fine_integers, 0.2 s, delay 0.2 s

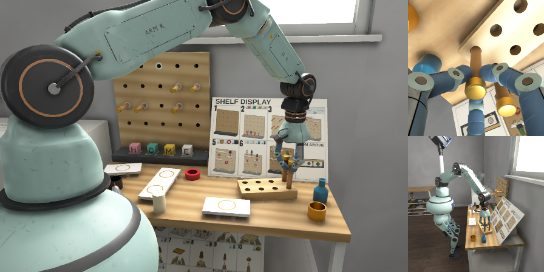R 432 -446 105, 2 -1 -100, 91 41 1, 10, tips 0 -14 146, 12 6 146, -11 6 146. Base. Camera -424 -311 502, 93 15 -33, 15 -99 -2
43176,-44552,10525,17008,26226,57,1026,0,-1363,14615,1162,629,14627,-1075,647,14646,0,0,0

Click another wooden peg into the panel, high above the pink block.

43200,-44199,14050,17007,26225,56,2084,0,1171,13042,-1962,-1111,12075,1845,-1052,12228,2,0,0
